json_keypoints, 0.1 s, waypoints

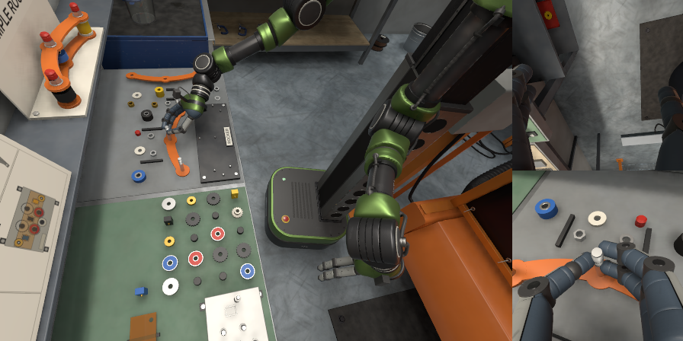R 700 104 62, 68 45 -59, 55 -84 0, 3, tips 0 -11 145, 12 9 146, -12 9 146. L 161 541 96, 3 8 -100, -100 7 -2, 126, tips 0 75 145, 12 -74 147, -12 -74 147. Base. Camera 469 640 702, -9 -53 -84, -99 -3 12
{"right": {"points": [618.4, 50.7, 132.1, 693.1, 114.1, 61.9, 706.0, 94.6, 61.8], "thumb": [0.0, -11.1, 144.7], "index": [11.5, 9.5, 146.3], "middle": [-11.5, 9.3, 146.1]}, "left": {"points": [158.0, 530.6, 215.4, 88.5, 546.0, 94.3, 234.1, 535.2, 97.4], "thumb": [0.0, 75.2, 145.4], "index": [11.5, -74.1, 146.5], "middle": [-11.5, -74.1, 146.5]}, "base": [0.0, 0.0, 0.000]}

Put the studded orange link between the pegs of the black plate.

{"right": {"points": [614.0, 49.2, 131.4, 691.7, 111.7, 64.0, 702.7, 95.0, 64.1], "thumb": [0.0, 6.5, 136.0], "index": [11.5, -4.4, 139.6], "middle": [-11.5, -4.6, 140.2]}, "left": {"points": [158.0, 530.5, 215.3, 88.4, 545.9, 94.2, 234.1, 535.1, 97.4]}}
